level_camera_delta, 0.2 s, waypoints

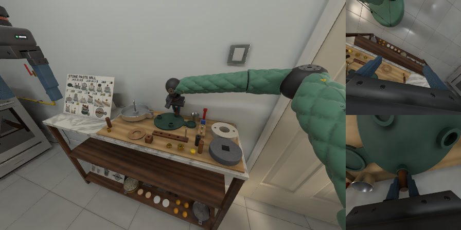R 29 378 695, 12 92 37, -95 0 31, 21. L -322 93 247, 0 100 0, -100 0 6, 110. Camera 446, 0 51 86, 100 0 0

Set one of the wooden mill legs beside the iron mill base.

R500500500500500500513 L500500500500500500500
